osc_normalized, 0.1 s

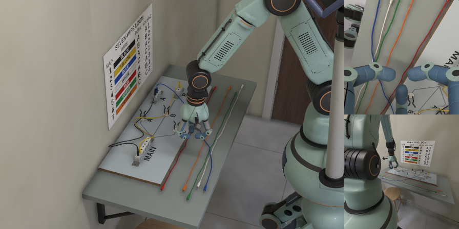R 375 138 120, 4 -1 -100, 100 -8 4, 21, tips 0 -18 133, 16 9 133, -16 9 133. Base. Camera -9 1444 1254, 26 -75 -61, -94 -34 2

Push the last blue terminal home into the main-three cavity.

[-0.101, 0.131, -0.007, -0.010, 0.021, 0.016, 0.71, 0.000, 0.000, 0.000, 0.000, 0.000, 0.000, 0.000, 0.000, 0.000, 0.000, 0.000, 0.000]
